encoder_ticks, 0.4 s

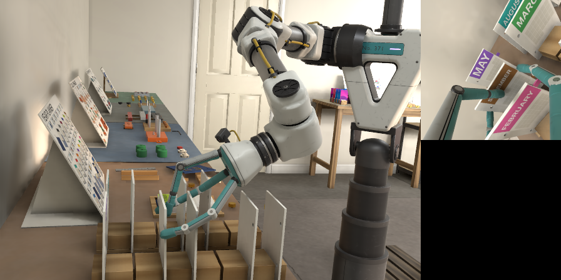R joints 97 5 -124 57 -129 79 111, 815 -168 946, 63 -61 -48, -34 34 -88, 89, tips 0 23 184, 57 31 202, -56 30 202. Torso joints 368. Base. Camera 1400 330 1222, -82 -54 -19, -56 82 6
3153,2100,639,2694,579,2942,3316,89,0,23,184,57,31,202,-56,30,202,368,0,0,2048

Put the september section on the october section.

3224,2125,662,2742,609,2974,3277,74,0,23,184,48,28,202,-47,29,202,369,0,0,2048
